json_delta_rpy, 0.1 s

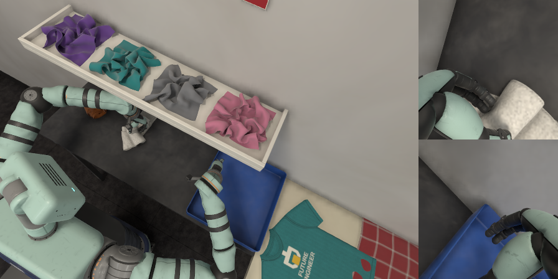R 556 -338 907, 9 1 -100, 100 0 9, 68, tips 12 -1 105, 18 79 105, 3 79 105. L 571 62 858, -41 26 -87, -74 46 49, 34, tips 13 -17 104, 18 -64 105, 3 -63 105. Base. Camera 238 -366 1776, 45 11 -89, 45 -88 12

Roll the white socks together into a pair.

{"left": {"position": {"x": -1.6, "y": 0.7, "z": 5.9}, "rotation": {"roll": -1.7, "pitch": -2.7, "yaw": -0.2}, "grip": 0.51, "thumb": {"thumb_x": 0.6, "thumb_y": -3.4, "thumb_z": 0.5}, "index": {"index_x": 0.1, "index_y": 2.8, "index_z": -0.3}, "middle": {"middle_x": -0.2, "middle_y": 3.3, "middle_z": 0.4}}}
